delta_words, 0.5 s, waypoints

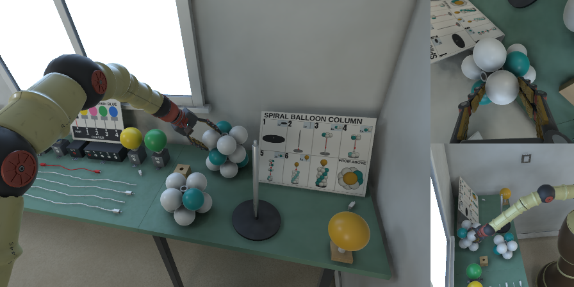R -87 642 894, 57 77 28, -70 63 -34, 78. Camera 822, -6 60 80, 99 10 0

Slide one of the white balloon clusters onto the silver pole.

R up 50 near 20 tipaway 0 close 8
